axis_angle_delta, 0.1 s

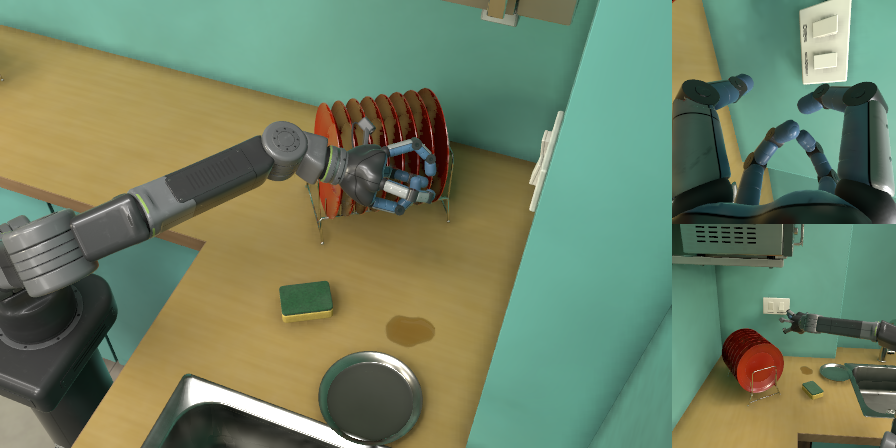R 314 -654 286, 32 -89 -32, -74 -44 51, 72, tips 0 -55 147, 31 0 132, 0 33 132, 9 0 114. Camera -523 -823 1178, 61 24 -76, 37 -93 0

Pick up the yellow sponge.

position: -3.2 4.5 -4.3; rotation: 0.99 -0.12 -0.06 12.2; gripper: 7.5; thumb: 0.0 0.0 0.0; index: 0.2 0.0 0.2; middle: 0.0 0.3 0.3; ring: 0.6 0.0 -0.1
